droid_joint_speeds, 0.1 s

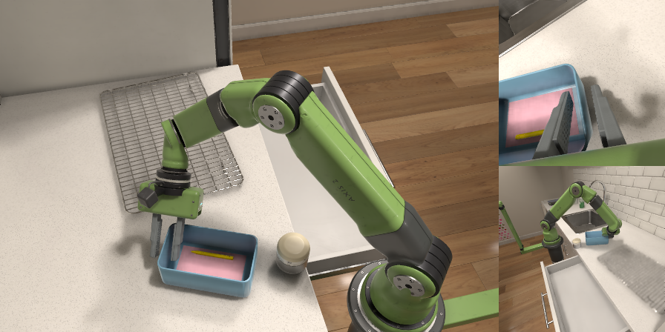R joints -45 45 92 20 82 19, 172 391 947, -64 28 -72, 40 92 0, 28. Camera -287 337 1748, 62 -15 -77, -22 -97 0

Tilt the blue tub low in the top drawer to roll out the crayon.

[-0.05, 0.06, 0.05, 0.11, -0.14, -0.01, 0.73]
